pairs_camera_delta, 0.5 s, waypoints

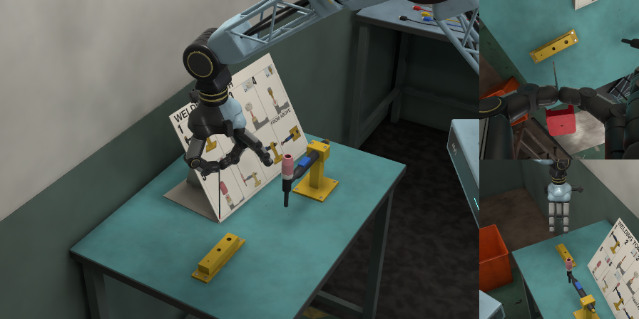R -42 18 1588, 5 80 60, 87 -33 36, 0, tips 0 -13 158, 30 105 172, 0 8 160, -30 102 174. Camera 1196, 0 -82 -57

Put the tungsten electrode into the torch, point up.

position x=+79 y=-112 z=+11 rotation rx=+0.1 ry=+0.3 rz=-0.4 thumb thumb_x=+0 thumb_y=+4 thumb_z=-2 index index_x=+0 index_y=+3 index_z=-2 middle middle_x=+0 middle_y=-7 middle_z=-4 ring ring_x=+0 ring_y=-2 ring_z=+1
